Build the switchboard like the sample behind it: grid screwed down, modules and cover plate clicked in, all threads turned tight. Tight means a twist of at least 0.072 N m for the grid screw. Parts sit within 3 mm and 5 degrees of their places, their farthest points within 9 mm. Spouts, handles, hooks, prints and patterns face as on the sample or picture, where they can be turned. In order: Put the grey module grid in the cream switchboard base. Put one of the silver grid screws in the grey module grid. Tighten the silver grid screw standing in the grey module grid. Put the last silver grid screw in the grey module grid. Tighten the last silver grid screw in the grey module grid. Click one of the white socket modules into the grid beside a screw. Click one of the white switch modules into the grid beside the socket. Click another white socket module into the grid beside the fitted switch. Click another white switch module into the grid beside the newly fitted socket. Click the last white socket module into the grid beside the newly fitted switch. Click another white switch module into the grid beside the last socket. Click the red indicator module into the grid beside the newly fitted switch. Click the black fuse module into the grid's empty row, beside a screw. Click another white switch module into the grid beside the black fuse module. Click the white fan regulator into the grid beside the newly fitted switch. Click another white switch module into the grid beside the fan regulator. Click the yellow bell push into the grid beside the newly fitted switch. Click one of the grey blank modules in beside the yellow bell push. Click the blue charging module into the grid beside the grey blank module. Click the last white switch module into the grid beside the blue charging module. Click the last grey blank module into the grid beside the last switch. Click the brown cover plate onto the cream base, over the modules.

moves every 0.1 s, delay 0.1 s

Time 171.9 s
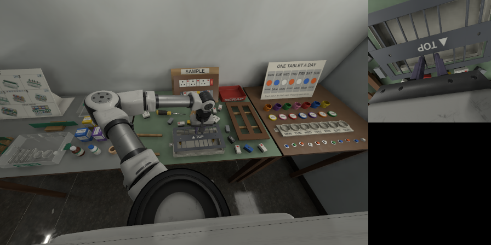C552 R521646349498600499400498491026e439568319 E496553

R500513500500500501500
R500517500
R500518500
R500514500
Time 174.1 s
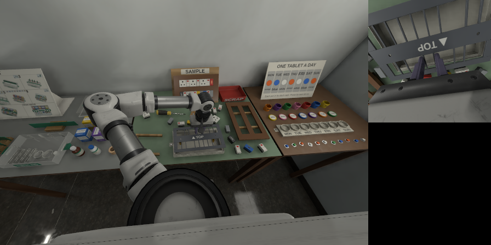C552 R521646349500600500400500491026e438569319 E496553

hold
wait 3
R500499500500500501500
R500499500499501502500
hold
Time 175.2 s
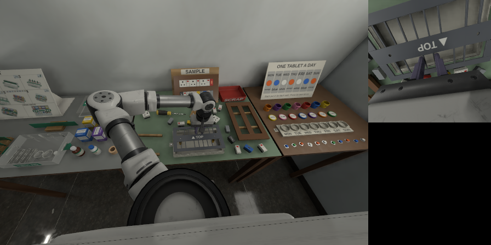C552 R521647349496600498400496491026e440569321 E496553

R500516500
R500518500
R500514500
R500509500
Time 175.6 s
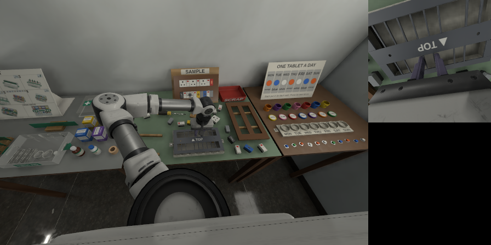C552 R521654349496600498400496491026e441572321 E496553

R500505500
R500504500
hold
hold
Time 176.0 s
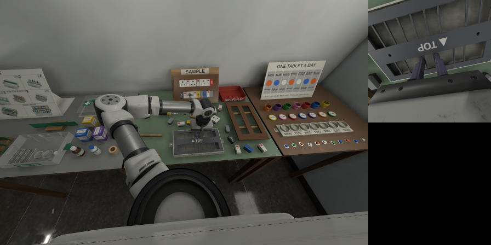C552 R521656349496600498400496491026e441573322 E496553

hold
hold
hold
R500501500
R500500500
R499500499
R499499499
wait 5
R500500500500500500510
hold
hold
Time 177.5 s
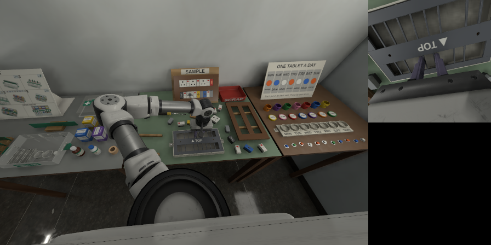C552 R520656349496600498400496491026e441573321 E496553

hold
hold
hold
R500497500
R500491500500500499500
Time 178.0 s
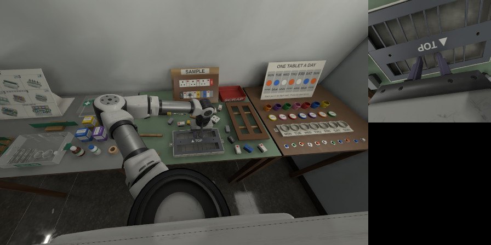C552 R520655349496600498400496491036e441573321 E496553

R500483501501499498500
R501475502502498497500
R500476507502491497500
R498487516501479498500
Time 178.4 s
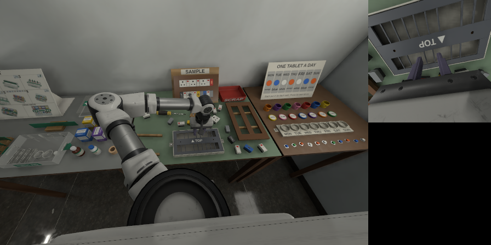C552 R521647349499600500401499489036e438568319 E496553

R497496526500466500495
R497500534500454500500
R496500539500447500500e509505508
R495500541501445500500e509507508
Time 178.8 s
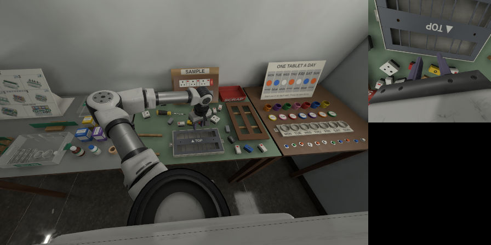C552 R519645359500600500416500445036e440569320 E496553

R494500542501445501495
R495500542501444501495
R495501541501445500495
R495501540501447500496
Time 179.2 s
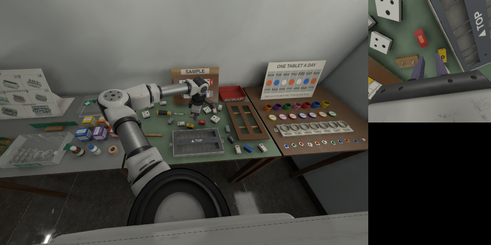C552 R517645377500600499484499401026e445571325 E496553

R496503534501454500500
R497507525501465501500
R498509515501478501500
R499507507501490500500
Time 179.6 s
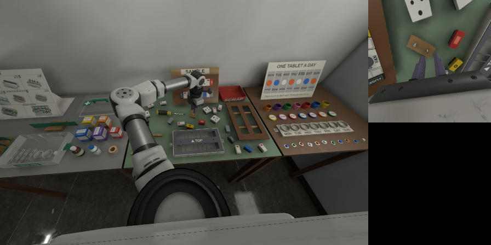C552 R515646392500600500549500413022e452572329 E496553

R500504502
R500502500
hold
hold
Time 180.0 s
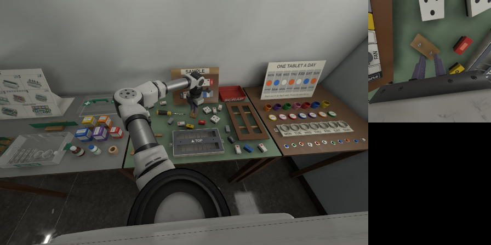C552 R515648394500600500557500418022e453573330 E496553

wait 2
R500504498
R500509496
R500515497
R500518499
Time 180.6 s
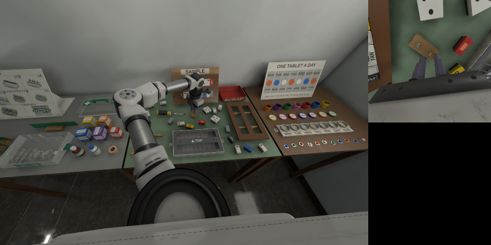C552 R515650393500600500557500418022e452574330 E496553

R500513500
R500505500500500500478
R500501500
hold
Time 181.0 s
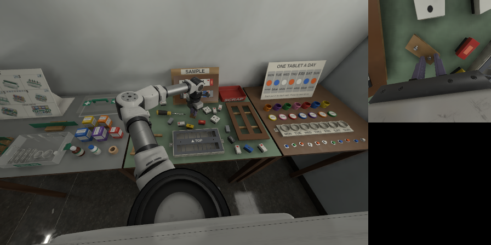C552 R515656392500600500557500418022e453577330 E496553

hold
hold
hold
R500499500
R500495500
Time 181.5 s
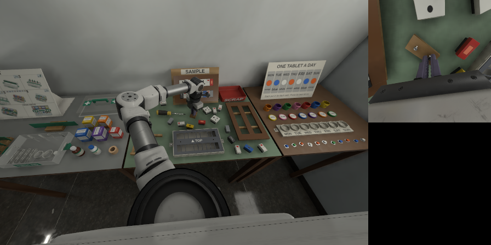C552 R515656392500600500557500418008e453577330 E496553

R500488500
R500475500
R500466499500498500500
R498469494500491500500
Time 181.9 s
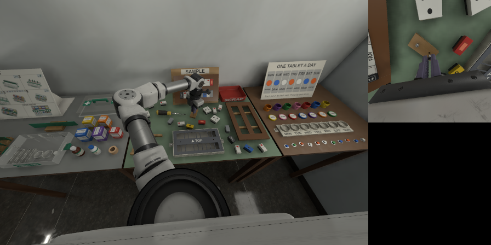C552 R515648392500600501557500418008e452574329 E496553

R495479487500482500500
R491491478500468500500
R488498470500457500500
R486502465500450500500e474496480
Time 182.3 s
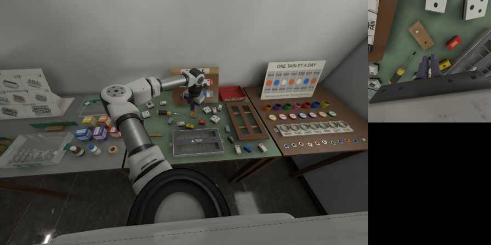C552 R512641385500600501582501443008e447568326 E496553

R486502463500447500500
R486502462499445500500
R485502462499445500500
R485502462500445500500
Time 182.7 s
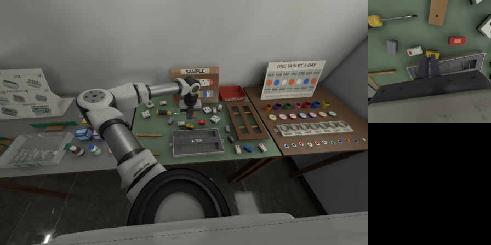C552 R506641369500600500598500518008e437565317 E496553

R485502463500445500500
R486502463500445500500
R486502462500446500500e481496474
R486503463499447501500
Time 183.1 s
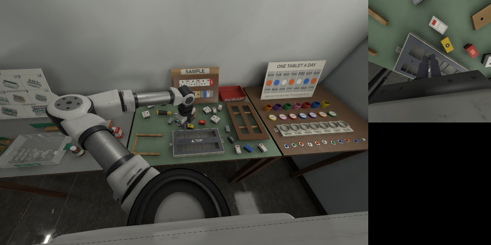C552 R500642353500600501555499584008e428561306 E496553

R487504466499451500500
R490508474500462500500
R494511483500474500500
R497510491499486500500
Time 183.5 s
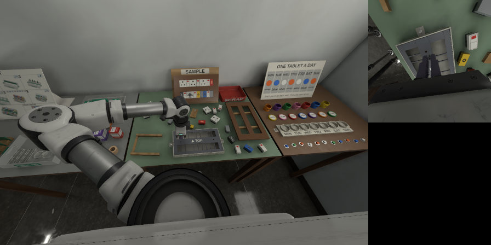C552 R495645340500600501494499600008e421560296 E496553

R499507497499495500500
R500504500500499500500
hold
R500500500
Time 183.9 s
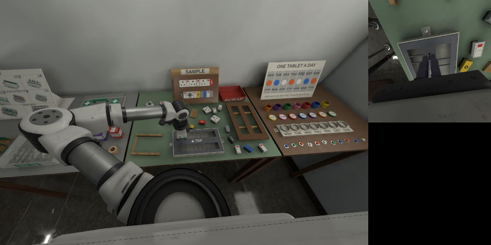C552 R495648339500600500485500599008e420562295 E496553

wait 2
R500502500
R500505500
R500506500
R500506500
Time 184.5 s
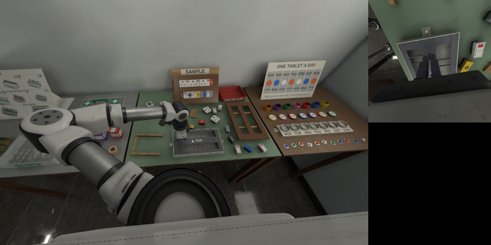C552 R495649338500600500486500599008e420562295 E496553

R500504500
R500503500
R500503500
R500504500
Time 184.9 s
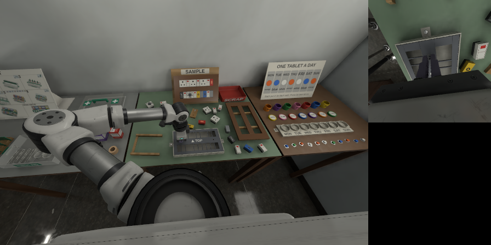C552 R495651339500600500486500599008e420564296 E496553

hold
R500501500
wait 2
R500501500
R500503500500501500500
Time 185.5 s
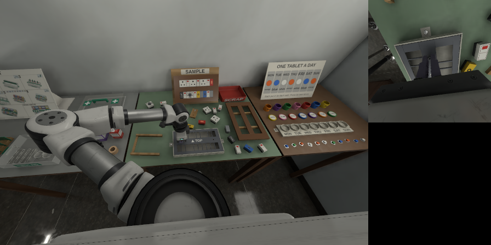C552 R495652338500600500486500599008e420564296 E496553

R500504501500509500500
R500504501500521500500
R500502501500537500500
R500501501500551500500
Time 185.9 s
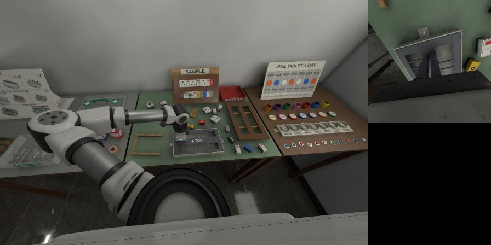C552 R495653339500600500507500600008e421564297 E496553

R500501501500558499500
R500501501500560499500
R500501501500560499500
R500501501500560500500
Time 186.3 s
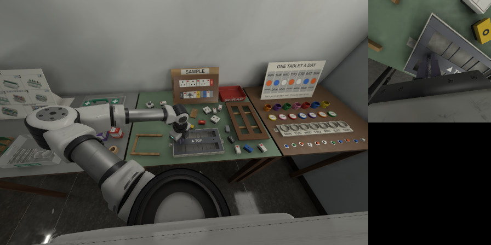C552 R495653338500600500573500569008e422561297 E496553

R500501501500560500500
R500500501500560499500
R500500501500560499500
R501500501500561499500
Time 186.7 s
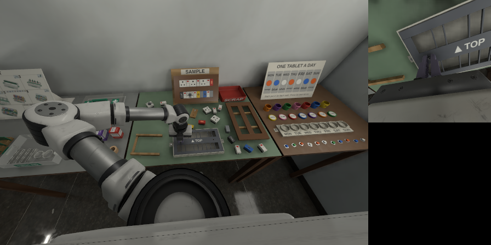C552 R495653338500600500599500487008e423558298 E496553

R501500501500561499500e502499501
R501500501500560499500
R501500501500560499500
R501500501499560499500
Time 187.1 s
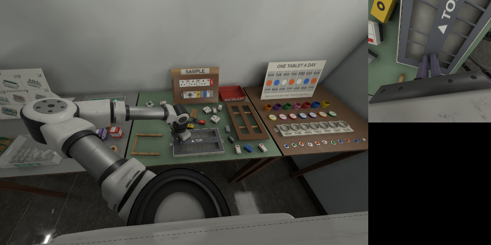C552 R495653338500600500552500414008e423556298 E496553

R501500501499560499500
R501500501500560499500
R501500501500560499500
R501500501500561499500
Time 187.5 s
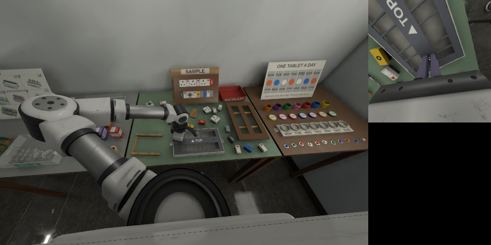C552 R495653339500600500466500406008e424554299 E496553

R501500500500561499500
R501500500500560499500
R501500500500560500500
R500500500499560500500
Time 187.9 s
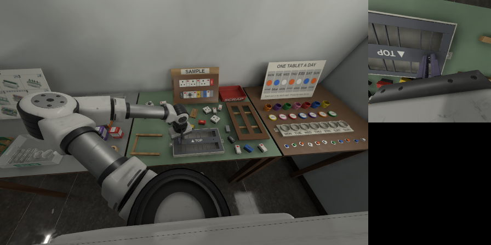C552 R495653339500600500405500468008e425553299 E496553

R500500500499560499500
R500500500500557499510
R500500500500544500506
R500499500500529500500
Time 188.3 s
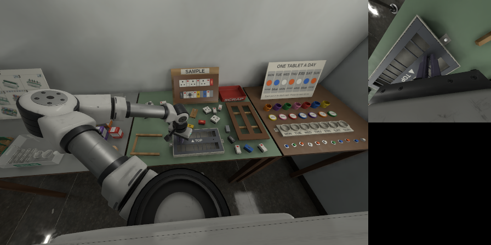C552 R495653338500600500415500552008e425551299 E496553

R500499500500515500500
hold
hold
hold
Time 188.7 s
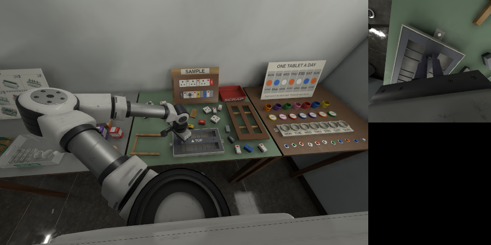C552 R495653339500600500432500573014e426551300 E496553

hold
R500500500500490500500
R500500500500478500500
R500500501500462500500
R500500501500449500500e497506499
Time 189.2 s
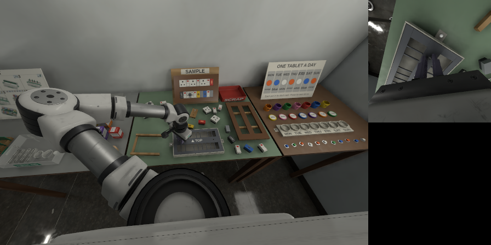C552 R495653339500600500417500556014e426551299 E496553

R500500500500442500500
R500501500500440501500
R500501500500440501500
R500500500501441500500
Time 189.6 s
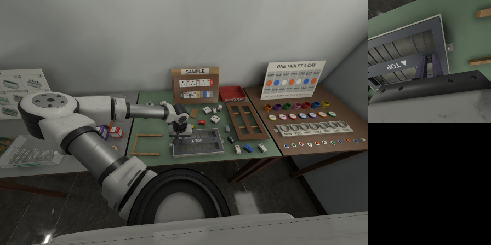C552 R495653339500600500401500485014e425553299 E496553

R500500499501440500500
R500500499500440500500
R500500500500440500500
R500500501500440501500
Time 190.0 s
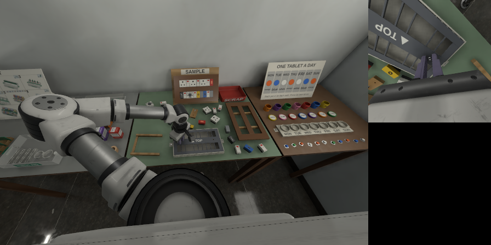C552 R495653339500600500459500409014e424555298 E496553

R500500500500440501500
R500500500500440500500
R500500500501440500500
R500500500501440501500
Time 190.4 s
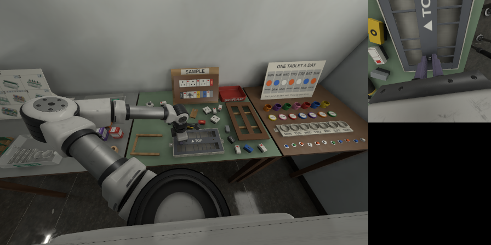C552 R495653339500600500535500406014e423556298 E496553

R501500500500440501500
R501500500500440500500
R500500500500440500500e498508498
R499500500500440501500
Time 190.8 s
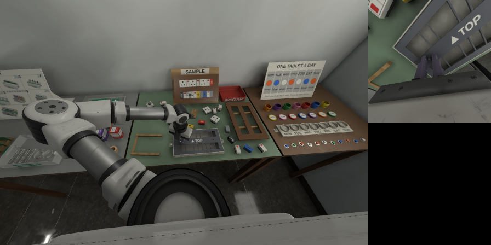C552 R495653339500600500595500469014e423558298 E496553

R500500500501440501500
R500500500501441501500
R500500500500441500500
R500500500500440500486
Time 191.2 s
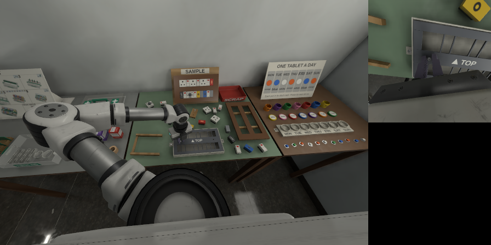C552 R495653339500600500584500554014e422560297 E496553

R500500500500440500500e498509498
R500500500500443501500
R500500500500455501500
R501500501501472500500
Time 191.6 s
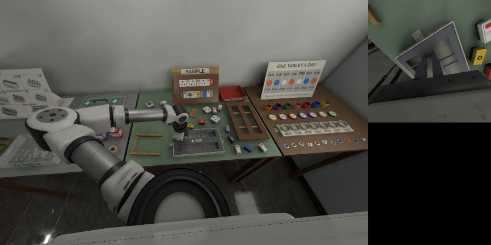C552 R495653338500600499504501600008e421563297 E496553

R501500501501495500500
R500500501500516500500
R500500501500537500500
R500500501500552499500
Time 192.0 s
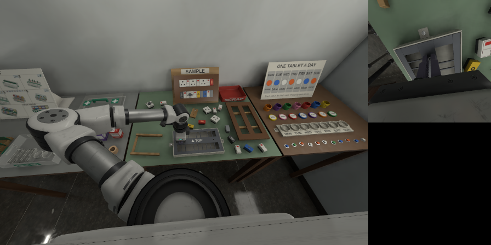C552 R495653338500600500500500600008e421563297 E496553

R501500501500559499500
R500500501500561499500
R500500501500562499500
R500500501500562499500
